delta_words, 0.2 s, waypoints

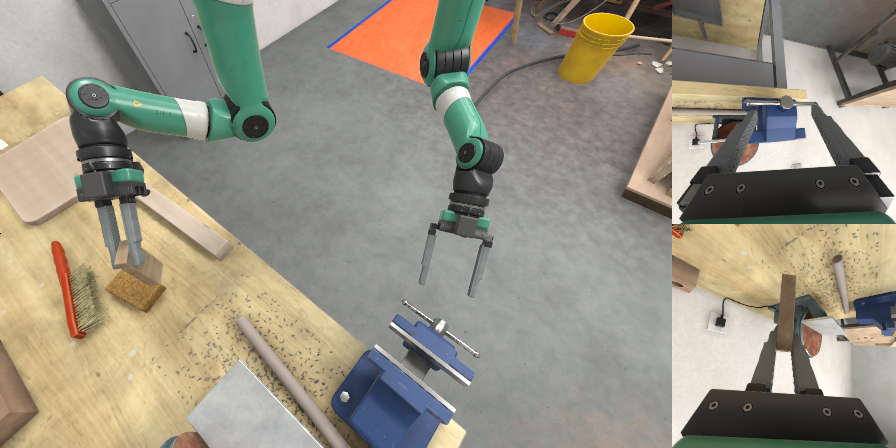R -354 419 198, 12 58 -80, 99 1 16, 18. L 183 559 196, -23 59 -78, 96 0 -28, 80. Base. Camera 1523, -5 86 52, 100 5 0

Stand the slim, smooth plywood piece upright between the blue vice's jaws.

R right 65 up 6 near 20 ccw 6 close 18 L right 0 B500500500
